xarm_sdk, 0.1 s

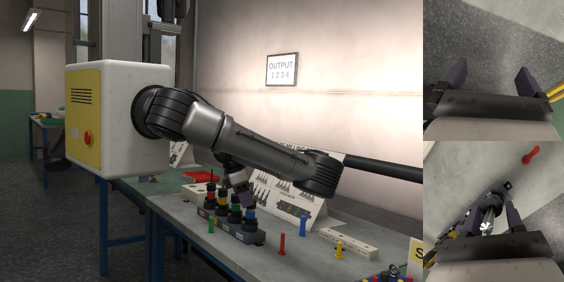R 386 -128 129, 30 -24 -93, -63 -78 0, 46. L 256 369 118, 0 0 -100, 0 -100 0, 94. Base. Camera -395 -918 458, 62 78 -13, 78 -62 4
right.set_servo_cartesian([385.7, -127.9, 128.9, -179.8, -22.3, -38.8])
right.set_gripper_position(414)
left.set_servo_cartesian([256.5, 368.6, 117.9, 180.0, 0.0, 0.0])
left.set_gripper_position(850)
base.move(0.0, 0.0, 0.0)

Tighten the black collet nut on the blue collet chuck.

right.set_servo_cartesian([385.7, -127.9, 129.0, -179.7, -22.2, -38.7])
left.set_servo_cartesian([256.6, 368.6, 118.0, 180.0, 0.0, 0.0])
base.move(0.0, 0.1, 0.0)
